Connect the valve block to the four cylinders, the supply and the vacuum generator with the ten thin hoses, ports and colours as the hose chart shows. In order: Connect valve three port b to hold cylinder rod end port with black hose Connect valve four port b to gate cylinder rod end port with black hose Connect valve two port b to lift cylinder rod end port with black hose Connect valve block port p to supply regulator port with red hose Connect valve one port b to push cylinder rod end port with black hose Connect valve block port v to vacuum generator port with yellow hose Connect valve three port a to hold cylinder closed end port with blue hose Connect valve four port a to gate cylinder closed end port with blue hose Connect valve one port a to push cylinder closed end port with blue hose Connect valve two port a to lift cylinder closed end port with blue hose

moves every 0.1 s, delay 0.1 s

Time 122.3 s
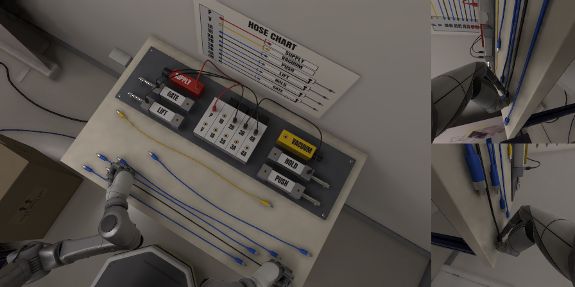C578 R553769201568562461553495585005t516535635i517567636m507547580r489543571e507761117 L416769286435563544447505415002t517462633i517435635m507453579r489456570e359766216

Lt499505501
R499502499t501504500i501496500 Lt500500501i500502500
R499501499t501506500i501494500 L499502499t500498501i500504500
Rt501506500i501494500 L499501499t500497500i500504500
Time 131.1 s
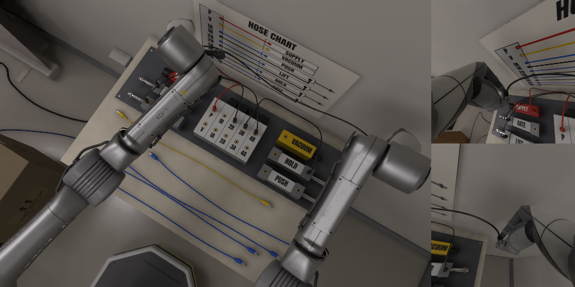C578 R603703288496600496577506564001t516538635i517561636m507549568r489546561e532680210 L483703358499600499513499401000t517460634i518437636m507452568r489453561e433682269

R497505506511507507500t500518494i503482493 L517505494504487487500
R493508506511508506500t499512496i502487496m500500499r500501499 L518508492504487488500t503485495i502515494
R492511507511507506500t499511496i502488496 L519510491505487489500t503487495i502514495
R490512508511507506500t499510497i502489496 L520512489505487488500t503485495i502515495
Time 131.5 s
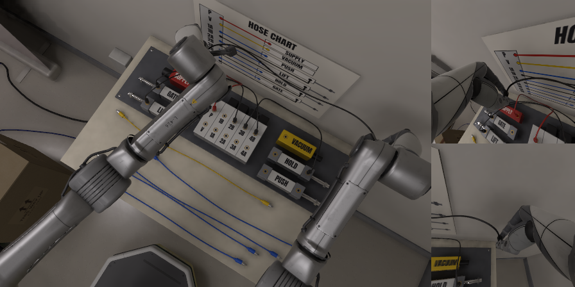C578 R602706293485598515584505554001t516538635i517561636m507549568r489547560e532685209 L494706357520598508536500407000t517460634i517437635m507452568r489453561e437685264

R488513508511507506500t499511497 L519514489506487488500t503483494i503517494
R487515508511507505500t499512497 L520516488506488489500t503482494i503518493
R486518508511507505500t499512497r500499501 L520518487506488489500t503488496i502513495e506510490
R484521508512507505500t499513496i502489496 L519520487507488489500t502493498i501508497r500500499e504511493
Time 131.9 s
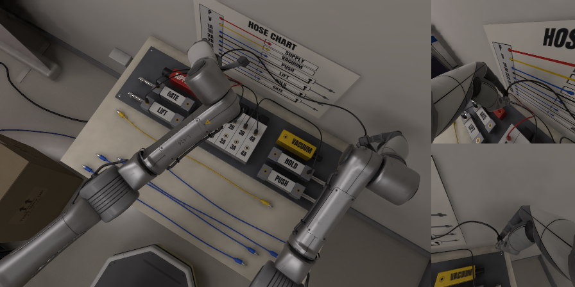C578 R598712298479592533589504546002t516537635i517561636m507549567r489547560e529698207 L504712353534592521553500415000t517460634i517437636m507452568r489453561e440692259

R483525505512507504500t499512497i502490497m500500501 L516526486508488490500t502493498e502515492
R480529499512506504500t499512496i502489496 L513529484508488490500t502492498e500517492
R475529485510505503500t500514495i502486495e484553478 L505528481507490492500t502492498e494524495
R470526472508504502500t500516495i502484494e491559463 L499524479506493494500e488528498
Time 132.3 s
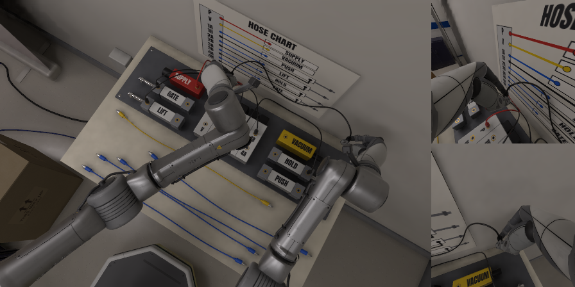C578 R592722300477584549592502538001t516538635i518562636m507549568r489546561e523712205 L512722348540584536567500425001t517461634i517437635m507452568r489453560e440699257

R468524465506502501500t500518494i502483493e493555457 L495522478504495495500t503491497i501509497e487527498
R469523463505501501500t500519494i503481493e493546455 L493521478503497496500t503489496i502511496e489525496
R470524464504501501500t500521493i504479492e488540459 L492521480502497497500t503487496i502513496e490522494
R472525465503500501500t501521493m500500499e488535459 L492523481502497498500t503485495i502514495e490519496
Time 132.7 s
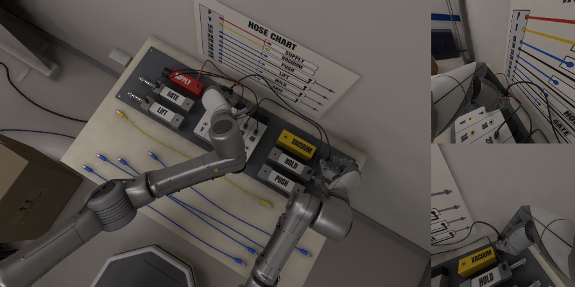C578 R578734284480578560595500532001t516538635i518561636m507549568r489546561e516742182 L511734338543577547573501432000t517461634i517437635m507452568r489453560e432716255

R474527467502500501500t500521492e491530458 L492525483t503484494i502516494e490518496
R478528471501499501500t500521492i500480491e488525463 L493526486501499499500t503482493i503518493e492516494
R484525479501499501500t501521492e487518476 L494524490t503485495i503515495
R490520487t501521493 L495520494t503491497i502510497m500500499
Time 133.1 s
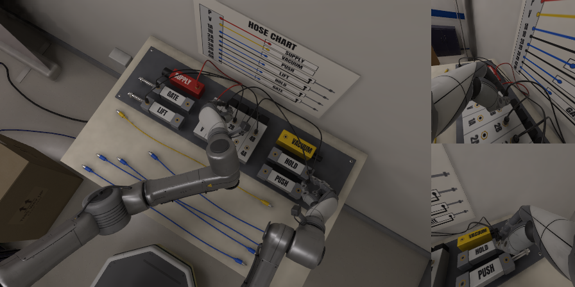C578 R568745272480575563595499532000t516538635i520561636m507549567r489546561e512752168 L509744332543575550575501434000t517460634i517437635m507452568r489453560e428723253

R495512494t501518494i503482493 L497511497t502493498i501508498
Rt500512497i502488496r500501499 Lt502493498
Rt500511497i502490497 Lt502493498i501509497
Rt500511497 Lt502493498m500500501
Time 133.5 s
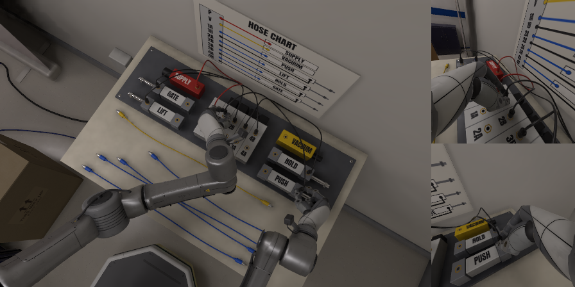C578 R566751269479575563595500532001t516537635i517561636m507549567r489547560e509756164 L508750330543575550575501434001t517461634i517436636m507452567r489453560e427726251

Rt500511497
Rt500511497 Lt502492498
Rt500511497r500499501 L497498500
R498498500t500511497
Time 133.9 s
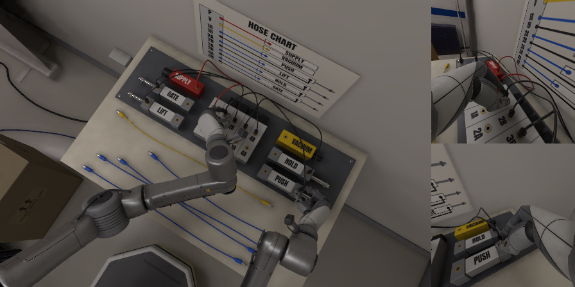C578 R566751269479575563595500532001t516537635i518562636m507549567r489547560e509756164 L508749330543575550575501434001t517461634i517437635m507452568r489453560e426726251

Rt500511497
Rt500511497
Rt500511497
Rt500511497
Rt500511497i501489496
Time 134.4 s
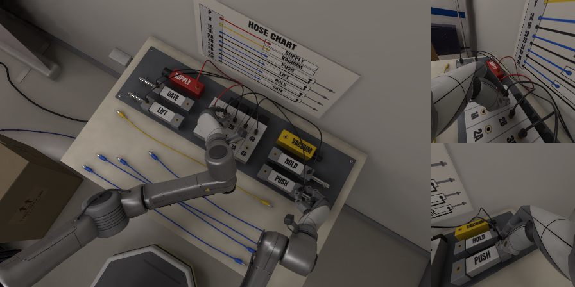C578 R566751269479575563595500532001t516538635i518562636m507549567r489546561e509756164 L507749330543575550575501434001t517461634i517437635m507452568r489453560e426726251

Rt500511497
R499500500t500515495i502484494m499500501 L498500499t503487496i502512496r500500501
R499502499t501519494i503481493e505499496 L498503498501500499500t504483494i503516494
R499504499t501520493e506499494 L498504498
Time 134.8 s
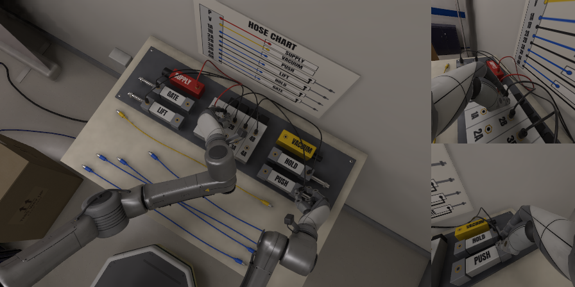C578 R566751269479575563595500532001t516538635i517561636m507549568r489546561e509756164 L507750330543575550575501434000t517461634i517437635m507452568r489453560e426726251

R499504499t501519493 L498504499
R498504499t501519493 L498504499i502517494
R498504500t501519493i504481492 L498504500
R498504500t501519494 L498503500
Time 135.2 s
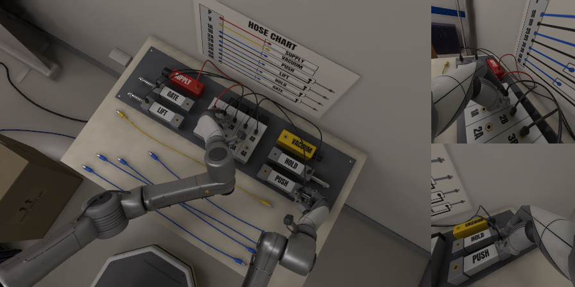C578 R566753269479575563595500532001t516538635i517561636m507549568r489546561e510756162 L507752330544574551575501434000t517460634i517437635m507452568r489453561e426727251

R498504499t501520493i504479491 L499504499
R499504500t501524491i502476489 L499504499t503483494i503519493
Rt502528488i500474487 Lt504479492i504522491
Rt503532486i500471485 Lt504476490i505525489
